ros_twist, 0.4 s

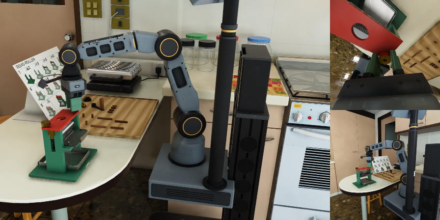R 467 149 967, 0 1 -100, 70 -71 -1, 29. Base. Camera -53 1248 1436, 15 -91 -38, -98 -18 2

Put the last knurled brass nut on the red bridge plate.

twist: {linear: {x: 0.000, y: 0.000, z: 0.000}, angular: {x: 0.00, y: 0.00, z: 0.00}}
gripper: {position: 0.044}
cmd_vel: {linear: {x: 0.000, y: 0.000}, angular: {z: 0.000}}
